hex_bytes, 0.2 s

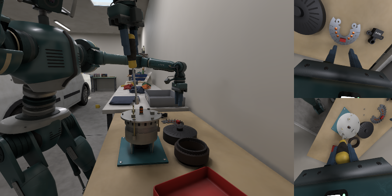R -51 -58 481, 10 99 8, 56 -12 82, 29. L 187 193 836, 0 100 0, -23 0 97, 38. Base. Camera 327, 0 19 98, 100 0 0

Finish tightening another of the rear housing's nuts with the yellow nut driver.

8427568407EE7EA2DFFFF800800800800800800A7C800800800
